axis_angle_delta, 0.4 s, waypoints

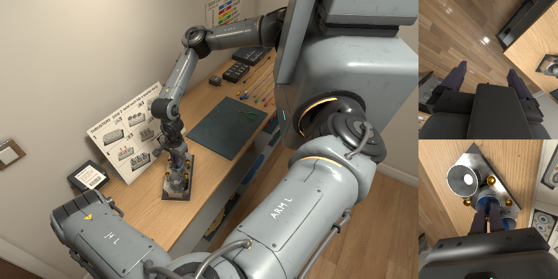R 431 -88 116, 1 1 -100, 88 -47 0, 13. L 481 374 269, 0 0 -100, 0 -100 0, 94. Base. Camera 249 529 951, 5 -67 -74, -100 -7 0

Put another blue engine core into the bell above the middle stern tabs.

right position: 0.0 0.0 -0.2; rotation: -0.73 0.69 0.03 0.6; gripper: 2.6
left position: 0.0 0.0 0.0
base: 0.0 0.0 0.0
